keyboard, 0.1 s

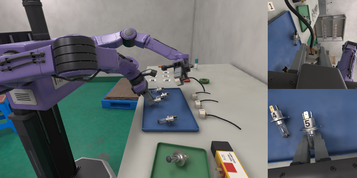R 61 350 671, 47 88 4, -11 11 -99, 15. L 188 240 649, -31 22 -93, -36 -93 -10, 29. Camera 382, -3 38 92, 100 7 0

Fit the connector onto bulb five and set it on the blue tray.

R> r14 s1 i1 x15 L> a7 r1 w4 x28
